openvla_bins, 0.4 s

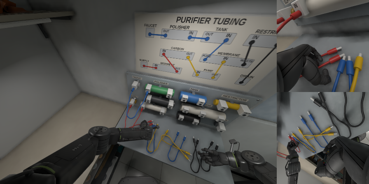R 341 329 516, -95 -27 17, -8 73 68, 15, tips 14 20 91, 14 58 91, 6 37 62, -8 34 55, -18 32 50. L 77 290 778, 32 57 76, 45 62 -65, 14, tips 14 -20 90, 14 -57 91, 5 -37 63, -8 -34 56, -18 -32 50. Base. Head 0 44. Camera 746, 0 -72 -69

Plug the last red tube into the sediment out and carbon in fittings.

128 128 128 128 128 128 48 128 128 128 128 128 128 128 128 128 128 128 128 128 128 128 124 121 125 128 128 128 47 128 128 128 127 127 129 128 128 128 128 128 128 128 128 128 128 128 128 128 128
